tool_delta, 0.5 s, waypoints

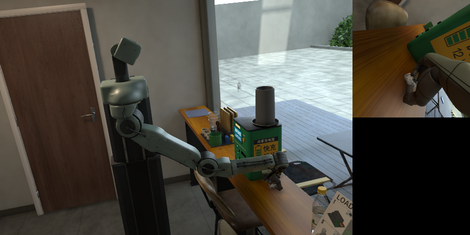R 438 880 1364, 32 94 10, -30 0 95, 17, tips 22 30 129, 23 80 130, 8 53 89, -13 48 80. Base. Camera 881, -3 31 95, 99 11 0

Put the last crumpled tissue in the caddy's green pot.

R500500500500500500489t500507500i501490500m500500500r500500500 B500500500
